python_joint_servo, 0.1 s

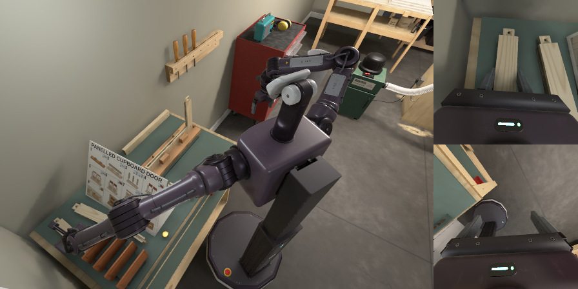R joints -32 132 34 117 -67 27 147, 430 -275 230, 0 0 -100, 0 -100 0, 110. L joints 44 97 -105 62 9 17 -66, 316 807 26, 57 29 -77, 45 -89 0, 45. Torso joints 758. Base. Camera -259 467 1050, 54 -36 -76, -50 -86 5
right.servo_j([-0.564, 2.310, 0.585, 2.045, -1.164, 0.478, 2.560])
right.gripper.move(0.110)
left.servo_j([0.768, 1.692, -1.840, 1.086, 0.150, 0.303, -1.145])
left.gripper.move(0.045)
torso.move(0.758)
base.move(0.000, 0.000, 0.000)

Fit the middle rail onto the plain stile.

right.servo_j([-0.563, 2.308, 0.584, 2.045, -1.164, 0.477, 2.559])
left.servo_j([0.770, 1.748, -1.785, 1.143, 0.094, 0.302, -1.192])
left.gripper.move(0.035)
